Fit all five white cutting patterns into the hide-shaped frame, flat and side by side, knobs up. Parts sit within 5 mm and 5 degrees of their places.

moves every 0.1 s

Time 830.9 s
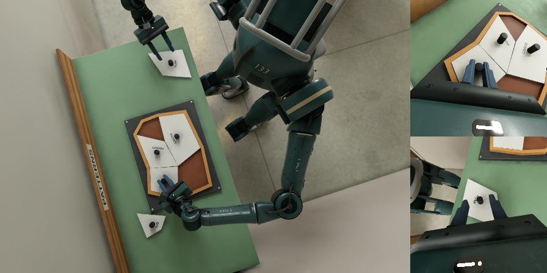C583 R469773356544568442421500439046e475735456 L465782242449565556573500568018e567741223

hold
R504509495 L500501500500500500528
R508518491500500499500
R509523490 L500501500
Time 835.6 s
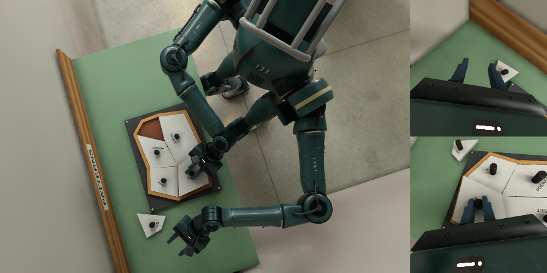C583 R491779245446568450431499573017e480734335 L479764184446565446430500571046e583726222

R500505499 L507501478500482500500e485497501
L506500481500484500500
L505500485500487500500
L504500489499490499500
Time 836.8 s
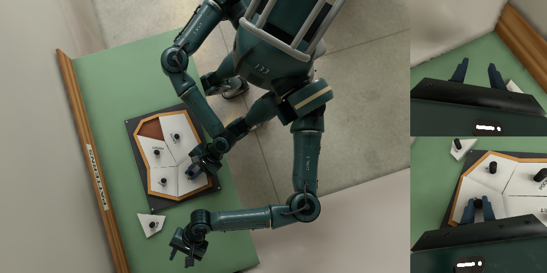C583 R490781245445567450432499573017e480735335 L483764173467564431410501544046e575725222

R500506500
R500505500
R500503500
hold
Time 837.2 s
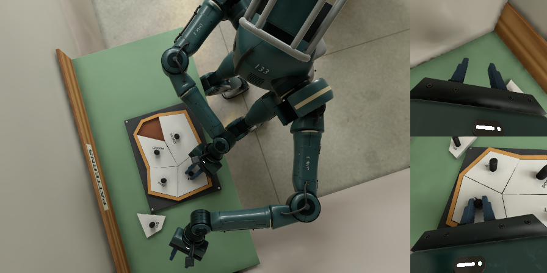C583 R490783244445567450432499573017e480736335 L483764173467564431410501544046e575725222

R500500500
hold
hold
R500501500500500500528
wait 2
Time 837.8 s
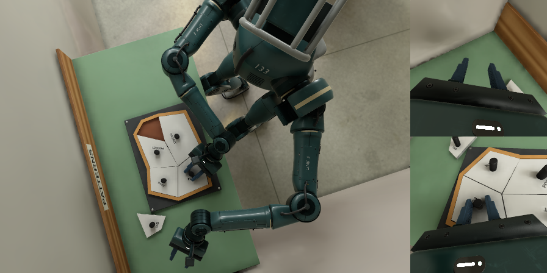C583 R490783244445567450432499573034e480736335 L483764173467564431410501544046e575725222

hold
hold
hold
R500495500 L498500502500499501500
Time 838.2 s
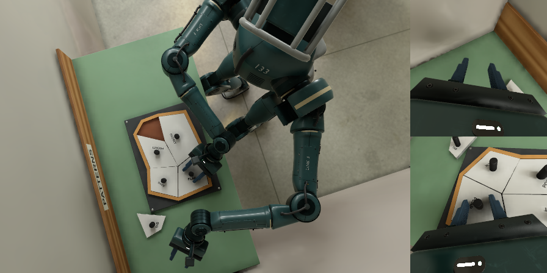C583 R490783244445567450432499573045e480736335 L483764173467564431410501543046e575725222

R500486500 L495501505500496501500
R499475502 L491503509500494500500
R497465505500499500500 L488504513501492500500
R492459511 L486505516501490500500
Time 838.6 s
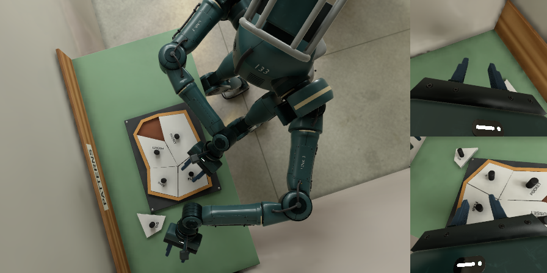C583 R489771246445567449431499573045e478731336 L479766177474565428406500534046e569725223

R486458520500499500500 L483505518500489500500
R480464529499498500500 L482506519500488500500
R474472536499497501500 L481507521500487500500
R471481541500497501500 L480507521500486500500
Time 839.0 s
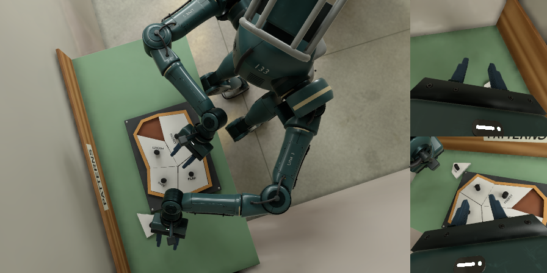C583 R480757259447566447429500570045e467723347 L471768186488564424401500516046e555725227

R470489543500497501500 L480506521500486500500
R469495543500497500500 L481506521500487500500
R468498543500498500500 L482506521500487500500
R469500544500498501540e478500554 L483506520500488500500
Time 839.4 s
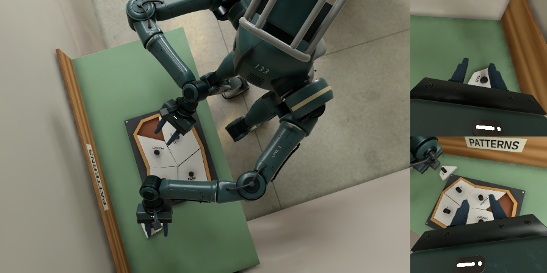C583 R467754278449565444426500568045e454723368 L463771195503564424400500496046e538728237

R469500544500497501540 L484505518500489500500
R469500544500497500540 L486505515500491500500
R469501543500497500540 L488505513500492500500
R469500543500497500540 L491503510500494500500
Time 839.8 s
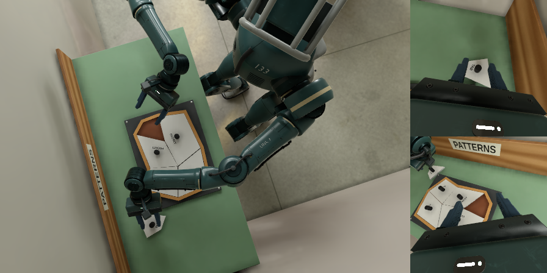C583 R456755295451565442423500564076e449725394 L458773200513564425401500483046e525731248

R469500544500497501534e502507563 L494502508500496500500
R469500544499498501500e508504561 L496501505500497501500
R469500544499498500500
R471500541500497500500 L499500500
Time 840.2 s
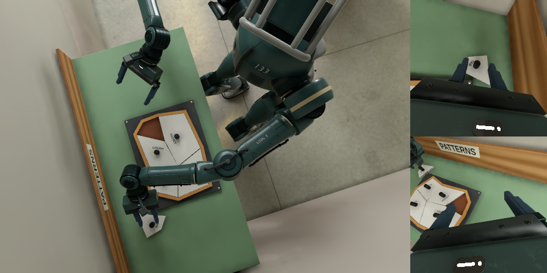C583 R441755317453564439420500561110e452728421 L456773203516565425402499479046e522732253

R475500534
R481500526500499500500
R486500519500499500500
R492500511 L500500500
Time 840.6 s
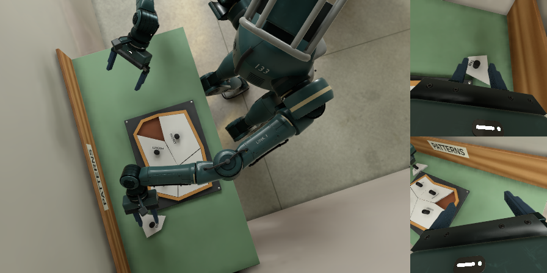C583 R434754327455564438419500559110e458730435 L456773203516564425402499479046e521732253

R497500504
R499500501
hold
hold
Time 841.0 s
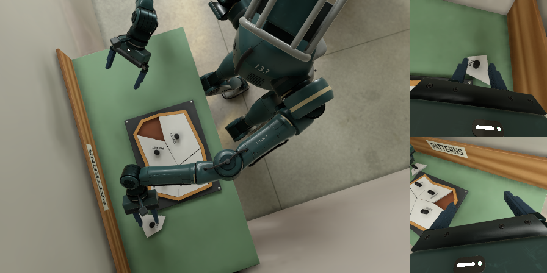C583 R433755328455564438419500559110e459730436 L456773203516564425402499479046e521732253

L502507494499500499500
L503515488
L503521487
L503521490
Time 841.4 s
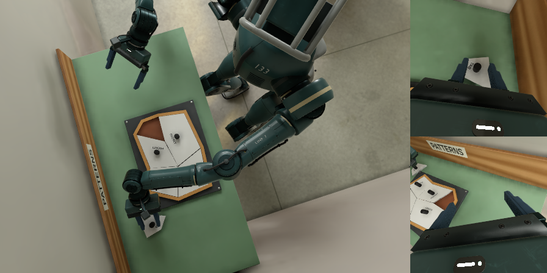C583 R433755328455564438419500559110e458730436 L457779199516564425402500479046e521735253

L502518494
L501512496
L500506498
hold
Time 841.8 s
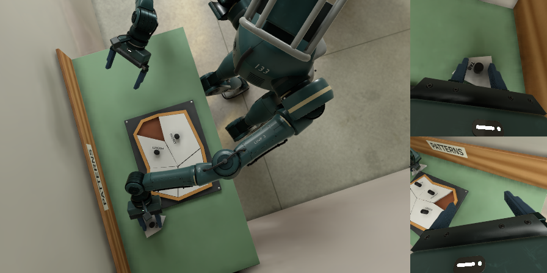C583 R433755328455564438419500559110e458730436 L457784197516564425402500479046e521738253

hold
L500499500499500500460
L501499500499499500460
L501500500500499500460
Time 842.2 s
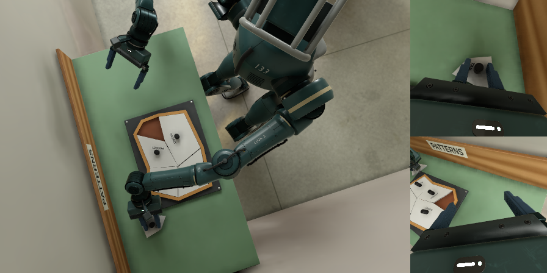C583 R433755328455564438419500559110e458730436 L457784197517563424402500478037e521738254

L500500500501500500463
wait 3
L500500500
hold
hold
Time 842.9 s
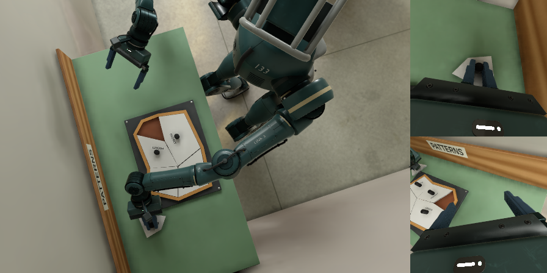C583 R433755328455564438419500559110e458730436 L457784197517564425402500478017e521738254

L500491501499501500500
L499481503499502500500
L498475508500508500500
L498476514501515500500
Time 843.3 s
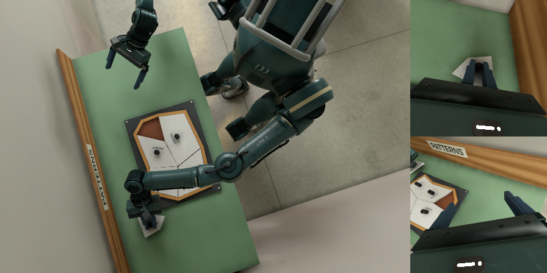C583 R433755328455564438419500559110e458730436 L457779198514563424402500481017e524734249

L498481517500519500500
L497486520500521500500
L497491522500522499500
L497494521500522499500e525488483
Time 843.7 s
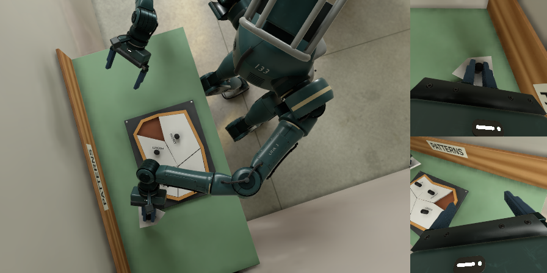C583 R433755328455564438419500559110e458730436 L456771207489563423401500515017e536727238

L497496521500522500500e523491485
L497497522501522500500e523494486
L497497522500522500500e521495488
L497498521500522500500
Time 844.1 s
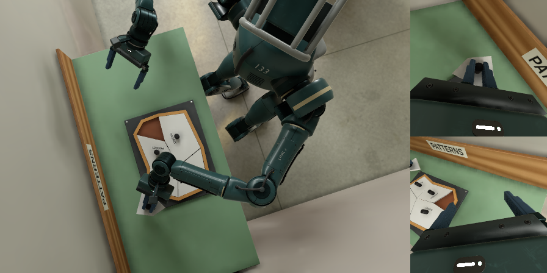C583 R433755328455564438419500559110e458731436 L455770215467563430409500542017e545724232

L497499521500522500500
L497499521500522500500
L497499522500523499500
L498500522500523499500
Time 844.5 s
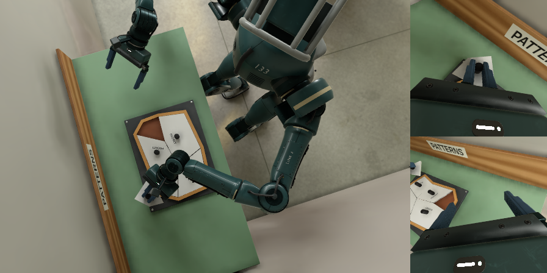C583 R433754328455564438419500559110e458731436 L454769226444563446432502573017e553724228

L498500522500522500500
L498500522500522500500e514500495
L498500523500522500500e513498496
L498500523500522500500e513498496
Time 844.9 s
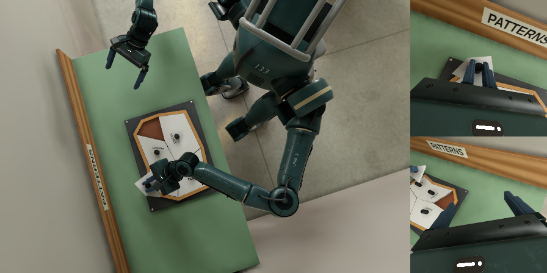C583 R433754328455564438419500559110e458731436 L453770236430564467459502591017e560724226

L498500522500522500500
L498500522500522500500
L499500522500522500500
L499500522500522500500
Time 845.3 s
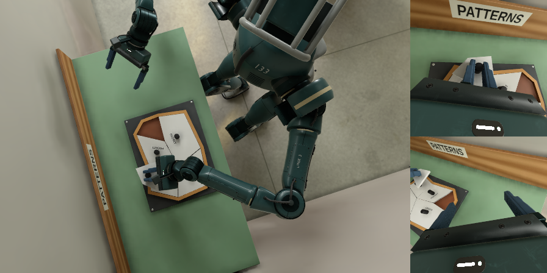C583 R433755328455564438419500559110e458730436 L452770245423564492491502600017e564724225

L499500522500522499500
L499500522500522499500
L499500523500523500500
L499500523500523501500
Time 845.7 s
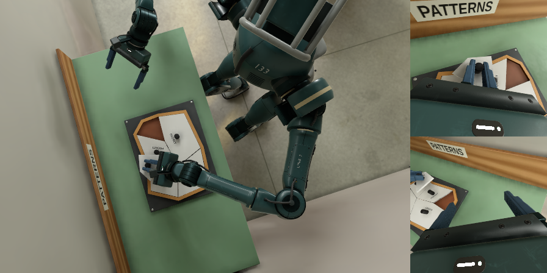C583 R433755328455564438419500559110e458730436 L452770255426565518524502597017e564724224

L499500522500522500500
L500501522500522500500
L500501523500523500500
L500501523500523500500
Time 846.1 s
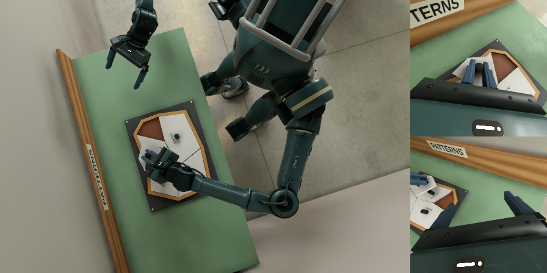C583 R433755328455564438419500559110e458730436 L452770265436565541555501584017e560730225

L500501523499522500500
L501501522499522500500
L501502522500522500500
L500503522500522500500
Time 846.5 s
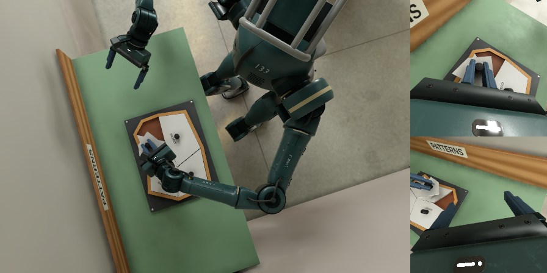C583 R433754328455564438419500559110e458730436 L452770274453565560579501561017e552736228

L500504522500522500500
L501504522500522500500e472504515
L501506522500522500500e472502517
L500507521499522500500
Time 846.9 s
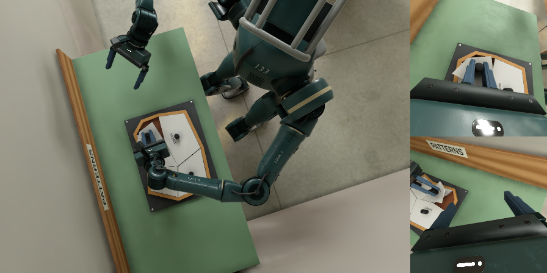C583 R433755328455564438419500559110e458731436 L452772283473565571594501535017e540738235

L501510518499519500500
L501511514500514500500
L500511509500509500500
L500511505500506500500
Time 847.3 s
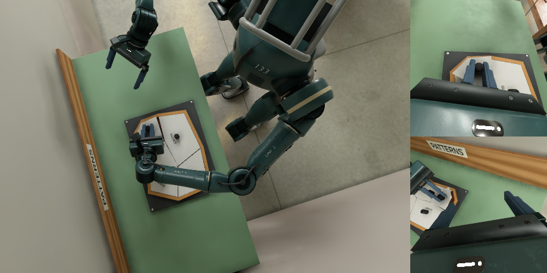C583 R433754328455564438419500559110e458731436 L453777290493565576600501509017e532741242

L500508502
L500504500
hold
hold
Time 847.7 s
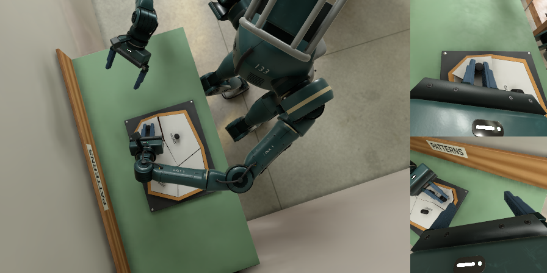C583 R433754328455564438419500559110e458731436 L453779291494565576600501507017e531742243

L500500500
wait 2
L501501500500501499500
L502503501501501499500
L502505501501501499500
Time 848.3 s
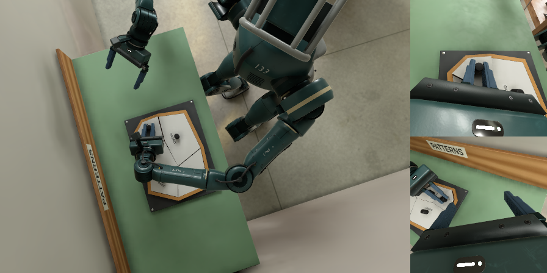C583 R433755328455564438419500559110e458731436 L453780291496565576600500506017e530742243

L501506500
L500506500
L500505500
L500503500
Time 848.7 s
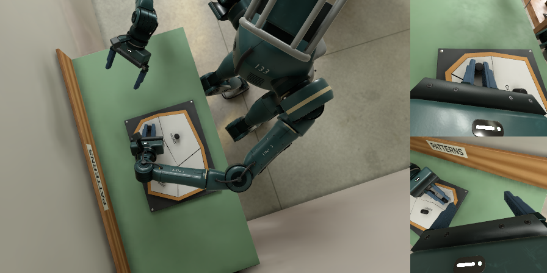C583 R433755328455564438419500559110e458731436 L453782291496564576600499505017e530744243

L500502500
hold
hold
L500501500500500500529
hold
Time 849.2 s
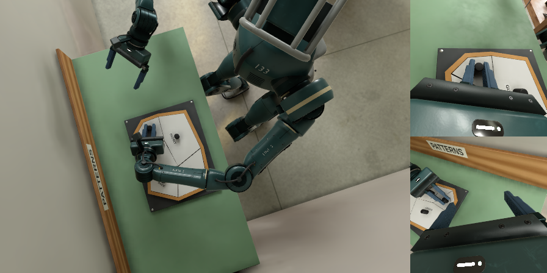C583 R433755328455564438419500559110e458731436 L453782291496564576600499505018e530744243

hold
hold
hold
hold
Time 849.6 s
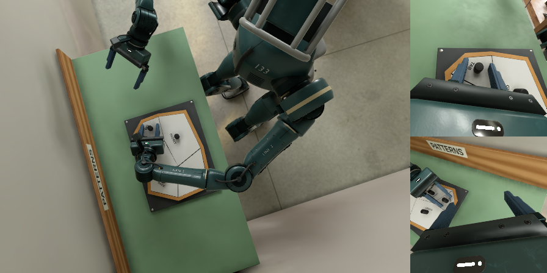C583 R433755328455564438419500559110e458731436 L453783291496564576600499505046e530744243

L500495500
L500486500
L501474500500500500540
L502463502500499500540
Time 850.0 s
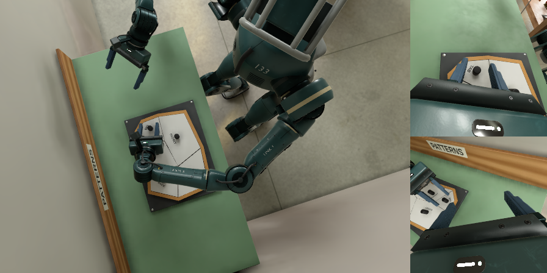C583 R433755328455564438419500559110e458731436 L454775291496564576600499506053e531741243

L508456505500497500540
L516454509500495500540
L526460514500493500540
L536472519500490500535e539481474
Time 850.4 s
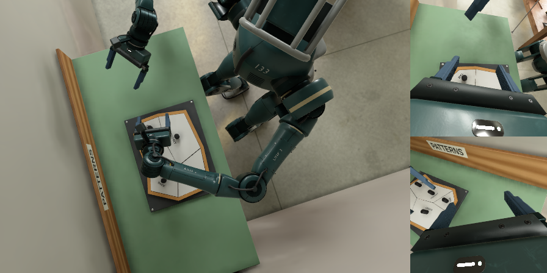C583 R433755328455564438419500559110e458731436 L460758295490565576599500513084e538733236

L540485521500488500500e540486476
L537494519500489500500
L528500515500492500500
L520501511500495499500
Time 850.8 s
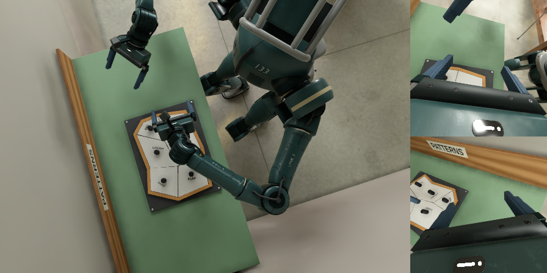C583 R433755328455564438419500559110e458731436 L477755303478565572596500529110e553728228

L512500507500497499500
L505500503
hold
hold
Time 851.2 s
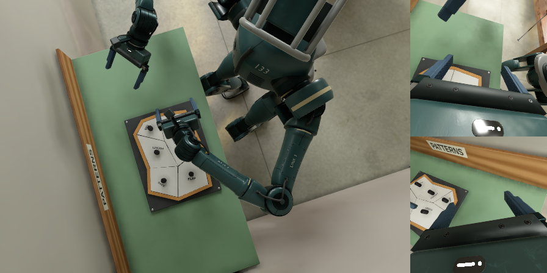C583 R433755328455564438419500559110e458731436 L479755304477565572595500531110e556728227

hold
hold
hold
hold
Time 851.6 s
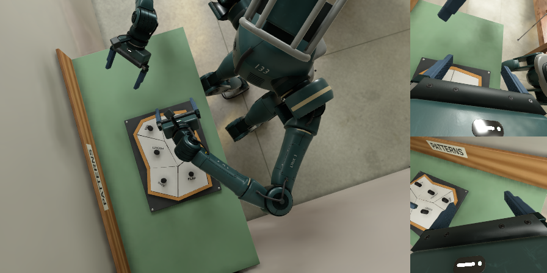C583 R433755328455564438419500559110e458731436 L479755304477565572595499531110e555728227

hold
hold
hold
hold
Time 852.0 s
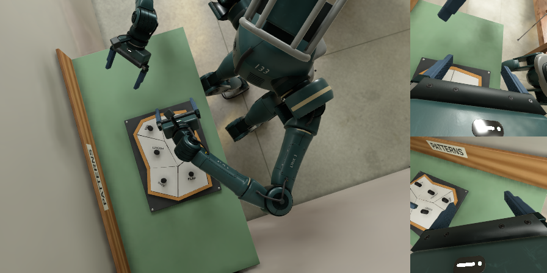C583 R433755328455564438419500559110e458731436 L479755304477565572595499531110e555728227

done
